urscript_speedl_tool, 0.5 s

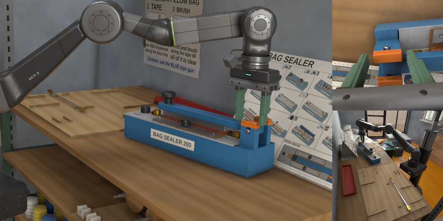R 215 318 1264, 0 100 0, -72 0 69, 57. Base. Camera 461, 1 24 97, 100 -4 0

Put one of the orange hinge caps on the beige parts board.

speedl(in_tool([0.000, 0.000, 0.014, 0.00, 0.00, 0.00]), a=5)
rq_move(215)
set_base([0.000, 0.000, 0.000])
